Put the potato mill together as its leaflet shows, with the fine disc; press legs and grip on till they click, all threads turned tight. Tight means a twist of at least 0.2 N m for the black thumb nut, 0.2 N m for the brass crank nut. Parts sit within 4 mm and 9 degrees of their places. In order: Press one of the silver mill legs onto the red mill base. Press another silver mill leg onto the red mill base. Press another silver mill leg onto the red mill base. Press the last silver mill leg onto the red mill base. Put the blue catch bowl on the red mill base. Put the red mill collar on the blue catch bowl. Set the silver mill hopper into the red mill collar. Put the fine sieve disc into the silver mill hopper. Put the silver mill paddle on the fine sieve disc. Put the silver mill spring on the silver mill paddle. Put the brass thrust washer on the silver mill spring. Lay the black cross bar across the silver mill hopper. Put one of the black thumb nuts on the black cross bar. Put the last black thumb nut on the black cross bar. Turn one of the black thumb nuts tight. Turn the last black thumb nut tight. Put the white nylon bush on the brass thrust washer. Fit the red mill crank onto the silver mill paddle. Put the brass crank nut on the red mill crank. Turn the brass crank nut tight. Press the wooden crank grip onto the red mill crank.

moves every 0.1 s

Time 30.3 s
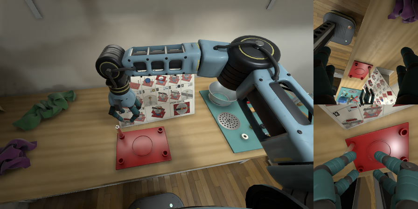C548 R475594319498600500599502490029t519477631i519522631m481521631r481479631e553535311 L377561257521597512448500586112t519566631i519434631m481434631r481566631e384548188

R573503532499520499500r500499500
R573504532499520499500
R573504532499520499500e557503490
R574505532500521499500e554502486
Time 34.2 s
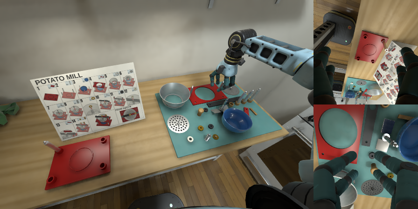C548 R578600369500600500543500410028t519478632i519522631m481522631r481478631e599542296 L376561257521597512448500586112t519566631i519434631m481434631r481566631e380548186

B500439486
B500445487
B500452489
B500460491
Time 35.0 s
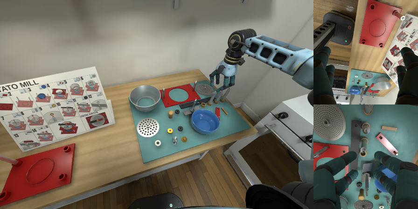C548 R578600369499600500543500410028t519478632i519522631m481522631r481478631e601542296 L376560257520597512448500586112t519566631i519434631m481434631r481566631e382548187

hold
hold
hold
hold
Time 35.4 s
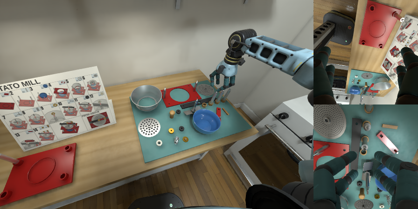C548 R579600369500600500543500410028t519478632i519522631m481522631r481478631e603542296 L377561257521597512449500586112t519566631i519434631m481434631r481566631e384548188

R500512500
R497523501
R496533501
R498536500
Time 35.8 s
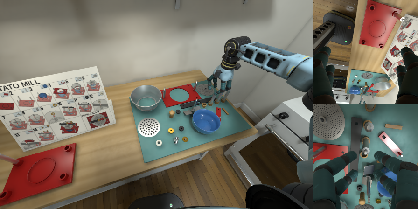C548 R578606369500600500543500410028t519478632i519522631m481522631r481478631e602544297 L376561257521597512448500586112t519566631i519434631m481434631r481566631e384548188

R500532499
R501525499
R501514499
hold
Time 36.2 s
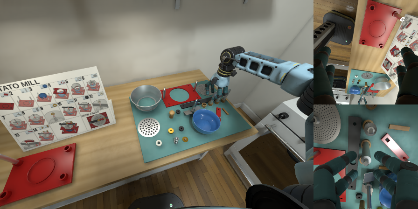C548 R577616369500600500543500410028t519478632i519522631m481522631r481478631e601548298 L376561257521597512448500586112t519566631i519434631m481434631r481566631e384548188

hold
hold
R499499499
R498498498500499499500
hold
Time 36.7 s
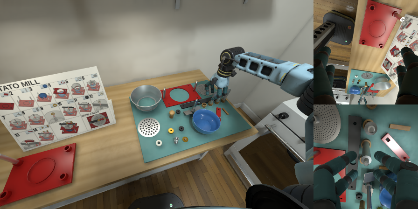C548 R577616369500600500543500410028t519478632i519522631m481522631r481478631e601548298 L376561257521597512448500586112t519566631i519434631m481434631r481566631e384548188

hold
hold
R501499499501499500500t500506500i500494500m500495500r500505500
R501500500501498500500
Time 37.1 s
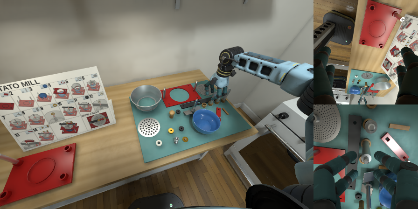C548 R577616369501600500544500410026t519479632i519521631m481521631r481479631e601547298 L376561257521597512448500586112t519566631i519434631m481434631r481566631e384548188

R501500499500497501500t500506500i500494500m500495500
R501500499500497501500t500506500i500494500m500495500r500505500
R501499498500497500500t500506500i500494500m500495500r500505500
R501499499500496500500i500494500m500495500
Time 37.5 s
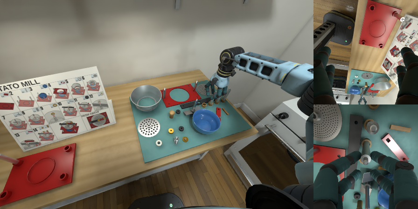C548 R577616369500600500547500412013t519486632i519515632m481515631r481485631e602548297 L376561257521597512448500586112t519566631i519434631m481434631r481566631e384548188

R501499498500496500500t500501499i500499499m500495500r500505500
R500500499500497500500t499508497i500489496m500492497r500507498
R500500498500497500500t499518491i500474486m500478488r500522489
R500499499500497500500t500526485i500463476m500469478r500531479
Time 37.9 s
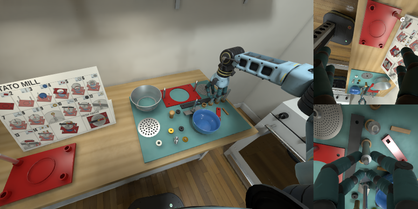C548 R577616369500600500551500414011t518488631i519514632m481506629r481493629e602548297 L376561257521597512448500586112t519566631i519434631m481434631r481566631e384548188

R501498498t500523487i500465478m500476483r500524483
R501494499t500521489i500466480m500479486r500522486
R501482499t500522488i500465478m500478485r500523484
R500467499t500523488i500464477m500477484r500524484
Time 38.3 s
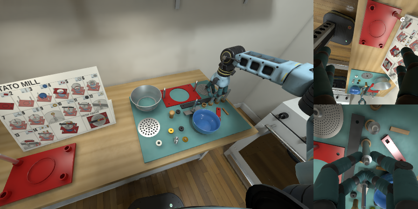C548 R577615369500600500553500415009t518489631i519514631m481504627r481494628e602547297 L376561257521597512448500586112t519566631i519434631m481434631r481566631e384548188

R496449497500498500500
R491436493500496500500
R479432486500493500500e500476496
R466437478500489500500e498477498
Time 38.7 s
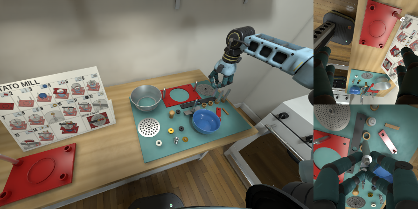C548 R574595367500600501556501417009t518489631i519514631m481504627r481494628e603541295 L376561257521597512448500586112t519566631i519434631m481434631r481566631e384548188

R452452470499484499500e496481499
R442469464499481499500e494485501
R436487460498479499500
R433499458498478500500
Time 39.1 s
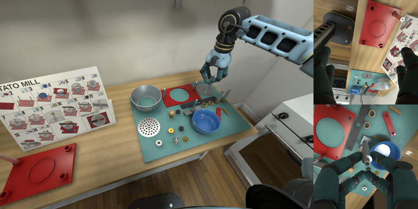C548 R556582356501600501572500430009t518489631i519514631m481504627r481494628e602535295 L376561257521597512448500586112t519566631i519434631m481434631r481566631e384548188

R432506457498477500500
R432509457499477500500
R432510458499477500500
R432511458499477500500t500522489i499465478m500477485e469494518
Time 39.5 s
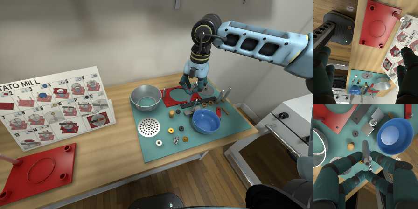C548 R533584342502600501588498452009t518489631i519514631m481504627r481494628e596534300 L376561257521597512448500586112t519566631i519434631m481434631r481566631e384548188

R432511457499478500500e463493519
R432511457499478501500e458494519
R432510457499478501500
R432510457499477501500
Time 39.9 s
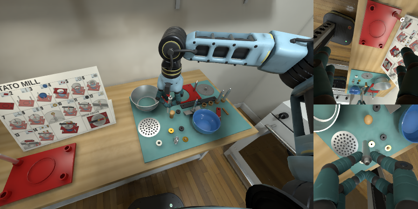C548 R509588328503600501597497477009t518489631i519514631m481504628r481494628e582531306 L377561257521597512448500586112t519566631i519434631m481434631r481566631e384548188

R432510457499477500500t500521489i499465478m500478485r500523485
R432510457500477500500
R432510457500478500500
R433510457500478501500i499464477m500477485
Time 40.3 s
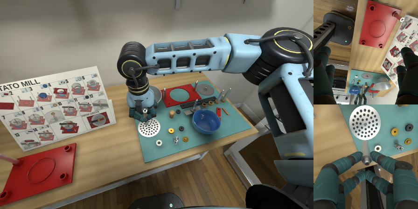C548 R486591313504600501600496503009t518489631i519514631m481504628r481494628e561532310 L377561257521597512448500586112t519566631i519434631m481434631r481566631e384548188

R433510457499478501500
R433511457500477501500
R434513458500478501500i499464477
R438516460500479501500i499464477
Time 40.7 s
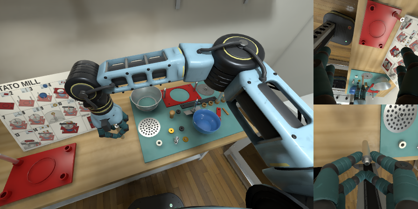C548 R466594301505600502596495526009t518489631i519514631m481504628r481494628e537534307 L377561257521597512448500586112t519566631i519434631m481434631r481566631e384548188

R456522471500485501500i499464477
R475526483i499464477
R492521493500497502500i499464477
R499511498i498464477
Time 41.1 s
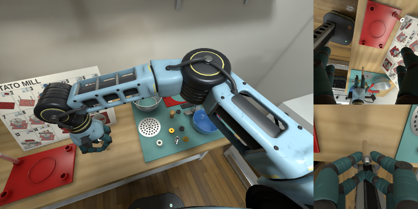C548 R452603292505600502591495542009t518489631i519514631m481504628r481494628e525539303 L377561257521597512448500586112t519566631i519434631m481434631r481566631e385548188

Ri498464477
Ri498464477
Ri498464477
Ri498464477
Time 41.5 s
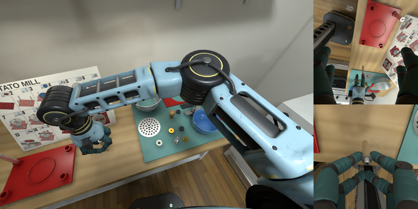C548 R451604292503600502591496542009t518489631i519514631m481504628r481494628e525539303 L377561257521597512449500586112t519566631i519434631m481434631r481566631e384548188

Ri498464477 B500505503
Ri498464477 B500513507
Ri498464477 B500523512
Ri498464477 B500531517
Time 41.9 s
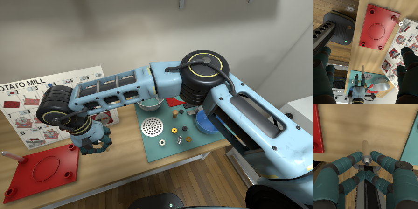C548 R451603292503600502591497542009t518489631i519514631m481504628r481494628e523539302 L376560257520597512448500586112t519566631i519434631m481434631r481566631e382548188

Ri498464477 B499539521
Ri498464477 B499546525
Ri498464477 B499551528
Ri498464477 B499555530
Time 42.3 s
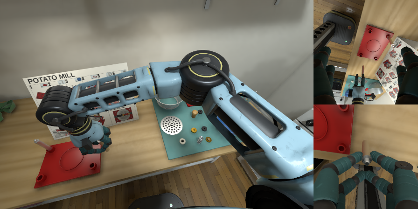C548 R451604292503600502591496542009t518489631i519514631m481504628r481494628e524539302 L377561257521597512448500586112t519566631i519434631m481434631r481566631e384548188

Ri498464477 B499557530
Ri498464477 B499557531
Ri498464477 B498555530
Ri498464477 B498552529
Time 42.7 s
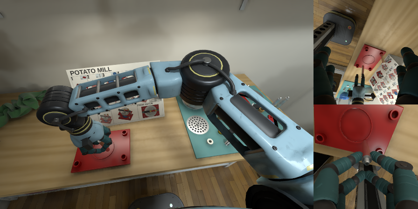C548 R451604292503600502591496542009t518489631i519514631m481504628r481494628e522539302 L377561257521597512448500586112t519566631i519434631m481434631r481566631e382548186

Ri498464477 B499548526
Ri498464477 B500542523
Ri498464477 B500535519
Ri498464477 B500526514
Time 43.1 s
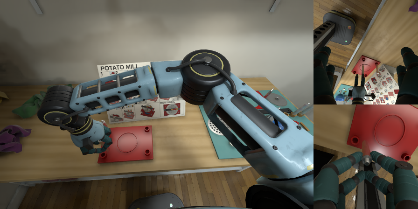C548 R452604292503600502591496542009t518489631i519514631m481504628r481494628e526539303 L377561257521597512448500586112t519566631i519434631m481434631r481566631e385548188

Rt501521490i497464477 B500517509
Ri497464476
Ri497464476
Ri497464477m500478485
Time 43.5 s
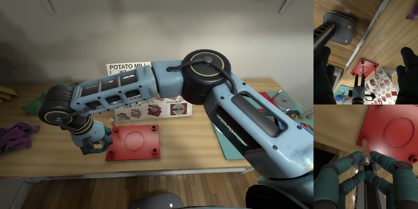C548 R452604292503600502591496542009t519488631i519514631m481504628r481494628e526539303 L378561257521597512448500586112t519566631i519434631m481434631r481566631e385548188

Ri497465477
Ri497465478m500478486
Rt500521490i497465478r500522486
Ri497465478
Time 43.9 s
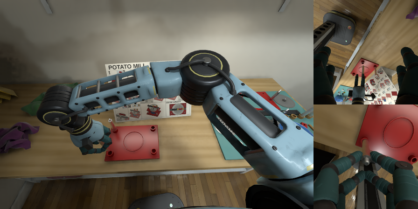C548 R451604292503600502591496542009t519488631i519514631m481504628r481494628e525539303 L377561257521597512449500586112t519566631i519434631m481434631r481566631e384548188

Rt500520490i497465478m500479486
Ri497466478
Ri497466478
Ri498465478
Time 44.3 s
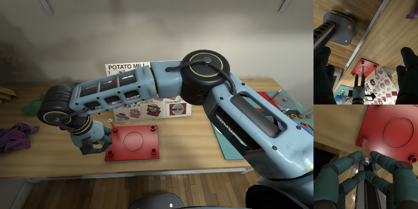C548 R451604292503600502591496542009t519488631i519514631m481504628r481494628e525539303 L377561257521597512449500586112t519566631i519434631m481434631r481566631e384548188

Ri498465478m500478486
Ri498465478
R502503499499500500500i498465478
R503510498497500501500i498465478
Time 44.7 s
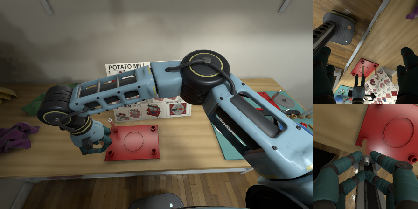C548 R451604292503600502591496542009t519488631i519514631m481504628r481494628e525540303 L377561257521597512448500586112t519566631i519434631m481434631r481566631e384548188

R503514497497500501500i498465478
R502513497i498465478
R502509498i498465478
R501506499i498465478
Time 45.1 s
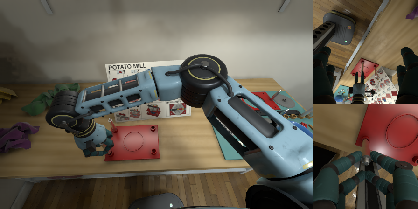C548 R452608291503600499591498542009t519488631i519514631m481504628r481494628e525542303 L377561257521597512448500586112t519566631i519434631m481434631r481566631e384548188

R501505499i498465478
R501505500i498465478
R501505500i498465478
R501505499i498465478
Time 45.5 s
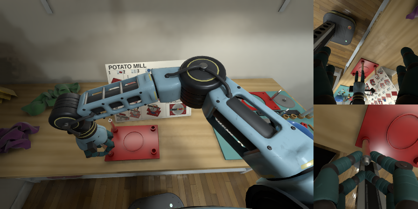C548 R452610291503600499591498542009t519488631i519514631m481504628r481494628e525543303 L377561257521597512448500586112t519566631i519434631m481434631r481566631e384548188

R501504499i498465477
Rt499520490i498465477
Ri498465477
Ri498465477
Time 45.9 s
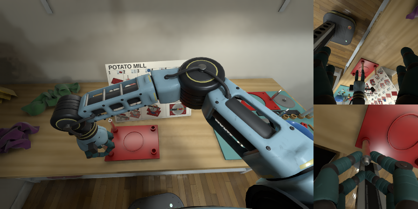C548 R452612291503600499591498542009t519488631i519514631m481504628r481494628e525544303 L377561257521597512448500586112t519566631i519434631m481434631r481566631e384548188

Ri498465477
Ri498465477
Ri498465477
Ri498465477
R502499499i498465477
Ri498465477
Ri498465477
R502499499i498465477
Ri498465477
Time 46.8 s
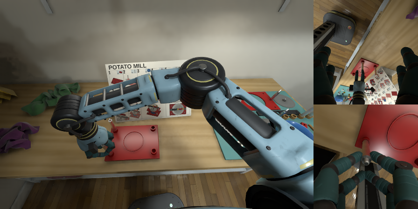C548 R452611291503600499591498542009t519488631i519514631m481504628r481494628e525544303 L377561257521597512448500586112t519566631i519434631m481434631r481566631e384548188

Ri498465477
Ri498465477
R501503499i498465477
R501508499i498465477
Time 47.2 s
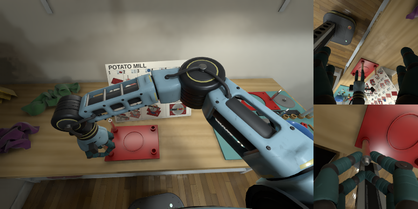C548 R452612291503600499591498542009t519488631i519514631m481504628r481494628e525544304 L377561257521597512448500586112t519566631i519434631m481434631r481566631e384548188

R501511499i498465477
R501512499i497465477
R501511499i497465477
R502510499t501521490i497465477r500522485
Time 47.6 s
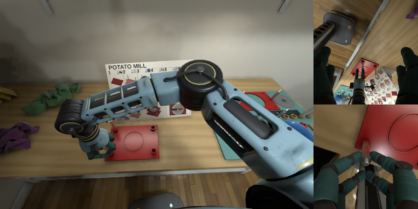C548 R452615291502600500591498542009t519488631i519513631m481504628r481494628e525545304 L377561257521597512448500586112t519566631i519434631m481434631r481566631e384548188

R502510499499500500500t501522489i497464475m500476484r500524484
Rt500525486i500463476m500474482r500526482
R502505499t499526485i500462475m500473481r500527481
R502501499t499527485i500460473m500472479r500529479
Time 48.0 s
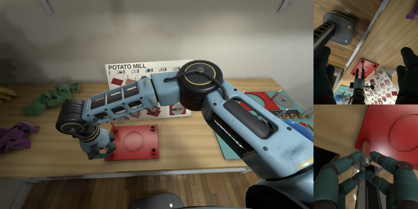C548 R451615292502600500591499542009t519489630i519514631m481504628r481494628e525545304 L377561257521597512448500586112t519566631i519434631m481434631r481566631e384548189

R502498499t500528483i500459470m500470476r500530476
R502495499i500458470r500531476
R502495499r500530476
R502495499
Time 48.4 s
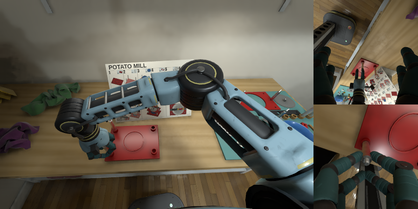C548 R452615291503600498591498542009t519489630i519514631m481504627r481495628e526545303 L377561257521597512449500586112t519566631i519434631m481434631r481566631e384548188

hold
Ri500459470m500471477r500530477
hold
Rt499523488i500465478m500476483r500525483
Rt500509496i500485494m500490495r500510495
R502495499t500499500i500501500m500501500r500499500
R502494499t500497500i500503500m500503500r500497500
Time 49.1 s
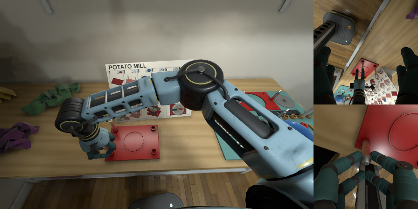C548 R452614291503600498591498542012t519487631i519515632m481505628r481493628e526545303 L377561257521597512448500586112t519566631i519434631m481434631r481566631e385548188

R502493499t500496500i500505500m500505500r500496500
R501484499t500492499i500508499m500511501r500490501
R502472500t500491500i500506500m500512503r500489502
R507456503500502500500t500495500m500511502r500490502
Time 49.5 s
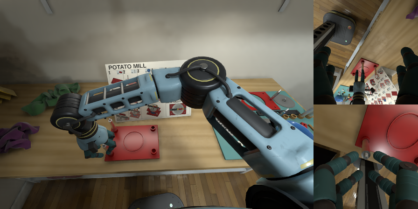C548 R452609291502600498591499542026t519479630i519521631m481514629r481485629e526543304 L377561257521597512448500586112t519566631i519434631m481434631r481566631e384548188

R515447507500504500500i500501500m500507502r500493502
R533456517500509500500m500504501r500496501
R551473528500514500500m500503501
R564491536500518500500
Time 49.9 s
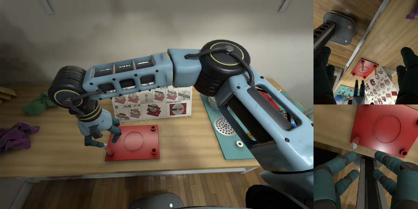C548 R461594297501600499594499534029t519478631i519522631m481521631r481479631e537535307 L377561257521597512448500586112t519566631i519434631m481434631r481566631e385548188

R569500539500520499500r500499500
R569504539500521499500
R569505539500521499500
R569505539500520499500
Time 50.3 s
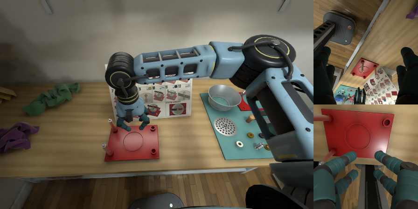C548 R483595310500600499599500510029t519478631i519522631m481522631r481478631e560535311 L377561257521597512448500586112t519566631i519434631m481434631r481566631e384548188

R570506539500520499500
R570506539500520499500
R570506539500521499500e554504484
R570506539500521499500e548504482
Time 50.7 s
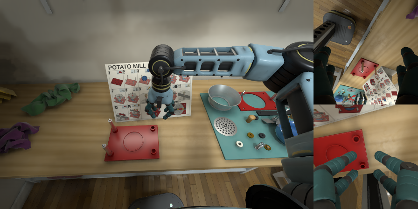C548 R506596325499600499599500486029t519478631i519522631m481522631r481478631e581537308 L377561257521597512448500586112t519566631i519434631m481434631r481566631e384548188

R570506539500520499500e545505480
R569506539500520499500e539506480
R570506539501520499500
R570506539501521499500
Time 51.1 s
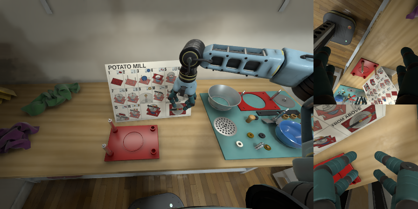C548 R527598337499600498594500466029t519478631i519522631m481522631r481478631e596539301 L376561257521597512448500586112t519566631i519434631m481434631r481566631e384548188

R570505539501521499500
R570506539500521499500
R570506539501520499500
R570506539501520499500
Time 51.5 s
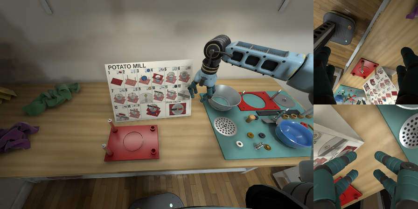C548 R553600353499600499581500441029t519478631i519522631m481522631r481478631e604542295 L376561257521597512448500586112t519566631i519434631m481434631r481566631e384548188

R568506538501520498500
R558505532501517498500
R545504524501513499500e498501502
R528503514501508499500e498497501
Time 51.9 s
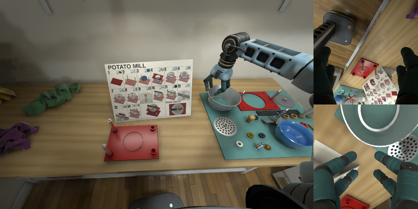C548 R573601364499600499567500426029t519478631i519522631m481522631r481478631e604544295 L376561257521597512448500586112t519566631i519434631m481434631r481566631e383548188

R514501506e499498500
hold
hold
hold
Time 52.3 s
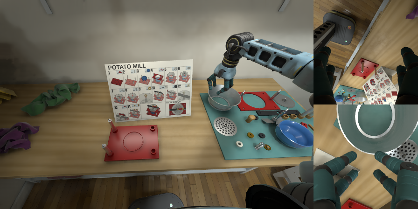C548 R576602366500600500565500424029t519478631i519522631m481522631r481478631e604543295 L376561257521597512448500586112t519566631i519434631m481434631r481566631e384548188

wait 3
R500500499
hold
hold
B500498499
B500491496
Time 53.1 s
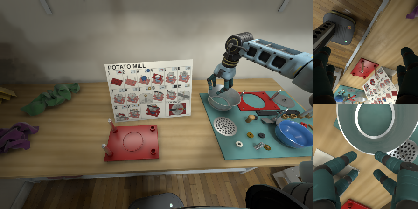C548 R576602366500600500565500424029t519478631i519522631m481522631r481478631e604543295 L377561257521597512448500586112t519566631i519434631m481434631r481566631e384548188

B500481492
B500469488
B499459483
B499450479
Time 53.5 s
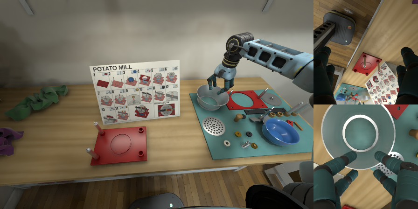C548 R577602366500600500565500424029t519478631i519522631m481522631r481478631e602543295 L377561257521597512449500586112t519566631i519434631m481434631r481566631e382548186

B499444476
B499438474
B498434473
B498433472
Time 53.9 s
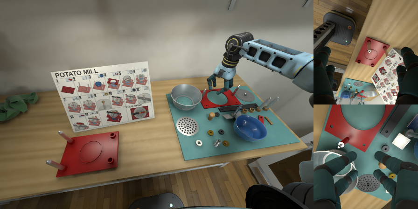C548 R576602366500600500565500424029t519478631i519522631m481522631r481478631e600543295 L377561257521597512448500586112t519566631i519434631m481434631r481566631e381548186

B498433472
B498435473
B499439475
B499445477
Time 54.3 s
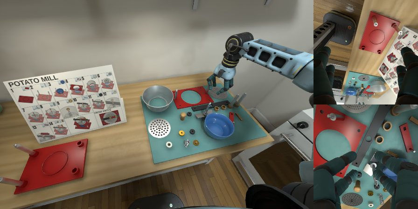C548 R576602366500600500565500424029t519478631i519522631m481522631r481478631e603543295 L376560257520597512448500586112t519566631i519434631m481434631r481566631e383548188

R498499499 B499452480
B499461484
B500472488
B500483492
